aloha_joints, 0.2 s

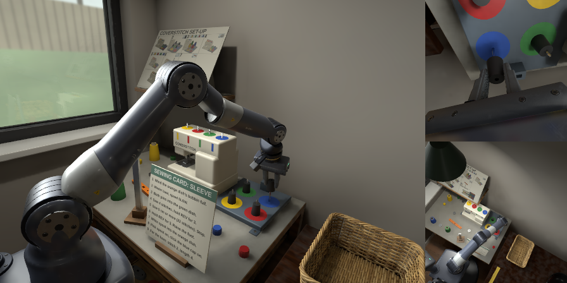R joints 19 53 59 10 53 -32, 670 -183 100, 31 3 -95, -13 99 -1, 27. Torso joints 421. Base. Camera -62 -491 520, 73 59 -33, 64 -77 4
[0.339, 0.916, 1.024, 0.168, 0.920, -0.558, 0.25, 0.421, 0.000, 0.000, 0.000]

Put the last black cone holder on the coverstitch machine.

[0.339, 0.940, 1.040, 0.173, 0.881, -0.566, 0.20, 0.421, 0.000, 0.000, 0.000]
